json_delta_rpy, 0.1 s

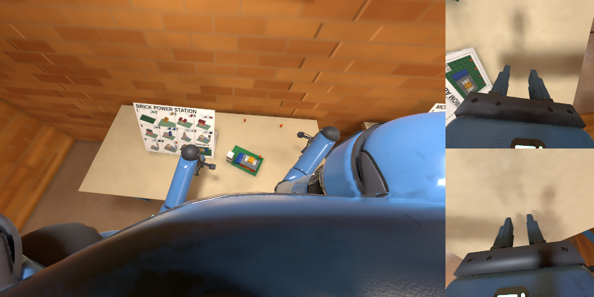R 318 -533 805, 1 1 -100, 76 -66 0, 30. L 359 60 807, 0 0 -100, -76 66 0, 40. Base. Camera 90 -13 1582, 42 -9 -90, -22 -98 0

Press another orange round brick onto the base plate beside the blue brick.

{"right": {"position": {"x": -5.7, "y": -24.7, "z": -2.1}}}
